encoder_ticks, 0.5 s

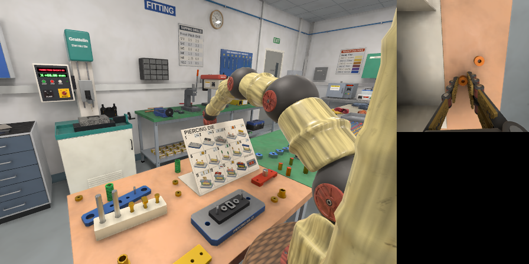R joints 15 55 16 49 0 59 65, 795 -211 22, 0 0 -100, 98 17 0, 23. Torso joints 240. Base. Camera -44 337 496, 83 -47 -29, -49 -87 1
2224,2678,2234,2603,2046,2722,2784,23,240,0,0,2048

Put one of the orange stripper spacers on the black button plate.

2206,2618,2231,2636,2046,2751,2802,1,240,0,0,2048
